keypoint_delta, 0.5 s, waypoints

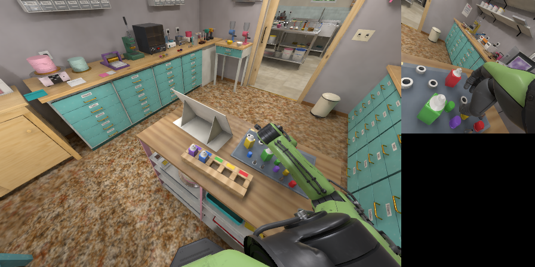R 402 541 405, 22 98 3, 94 -22 25, 36, tips 15 21 125, 24 72 125, 6 72 125, -10 40 66. Base. Head -17 46. Camera 682, 0 72 70, 100 0 0

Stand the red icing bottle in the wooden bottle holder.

R604499553460497517460515452t500500500i500499500m500500500r500500500 B500500500
